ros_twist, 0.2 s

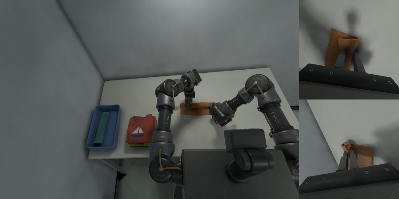R 548 -66 30, 78 7 -63, -63 0 -78, 7. L 579 99 22, -22 0 -98, 98 0 -22, 24. Base. Camera -62 203 1074, 55 14 -83, 5 -99 -14

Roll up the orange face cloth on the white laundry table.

right_twist: {linear: {x: 0.000, y: 0.000, z: 0.000}, angular: {x: 0.00, y: 0.00, z: 0.00}}
right_gripper: {position: 0.006}
left_twist: {linear: {x: -0.012, y: -0.004, z: -0.004}, angular: {x: 0.01, y: 0.11, z: 0.00}}
left_gripper: {position: 0.019}
cmd_vel: {linear: {x: 0.000, y: 0.000}, angular: {z: 0.00}}
